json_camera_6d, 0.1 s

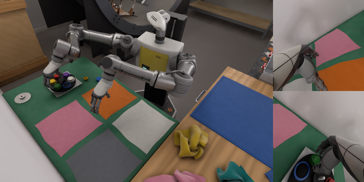R -496 -44 1006, -5 69 72, -67 51 -54, 44, tips 14 21 134, 25 81 136, 6 81 135, -11 43 71. L -195 62 886, -5 70 72, 50 -60 62, 104, tips 9 10 133, 25 -112 135, 7 -113 135, -11 -113 131. Base. Camera 1593, 6 -70 -71
{"right": {"position": [-0.496, -0.044, 1.006], "rotation": [0.738, 0.511, -0.440, -0.672, 0.506, -0.540], "gripper": 0.044, "thumb": [0.014, 0.021, 0.134], "index": [0.025, 0.081, 0.136], "middle": [0.006, 0.081, 0.135], "ring": [-0.011, 0.043, 0.071]}, "left": {"position": [-0.195, 0.062, 0.886], "rotation": [-0.864, -0.392, 0.316, 0.501, -0.601, 0.623], "gripper": 0.104, "thumb": [0.009, 0.010, 0.133], "index": [0.025, -0.112, 0.135], "middle": [0.007, -0.113, 0.135], "ring": [-0.011, -0.113, 0.131]}, "base": [0.000, 0.000, 0.000]}

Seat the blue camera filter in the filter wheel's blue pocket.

{"right": {"position": [-0.495, -0.052, 0.998], "rotation": [0.739, 0.511, -0.440, -0.672, 0.506, -0.541], "gripper": 0.043, "thumb": [0.014, 0.021, 0.134], "index": [0.025, 0.081, 0.135], "middle": [0.006, 0.080, 0.135], "ring": [-0.011, 0.043, 0.071]}, "left": {"position": [-0.195, 0.062, 0.886], "rotation": [-0.864, -0.393, 0.316, 0.501, -0.601, 0.623], "gripper": 0.104, "thumb": [0.009, 0.010, 0.133], "index": [0.025, -0.112, 0.135], "middle": [0.007, -0.113, 0.135], "ring": [-0.011, -0.113, 0.131]}, "base": [0.000, 0.000, 0.000]}
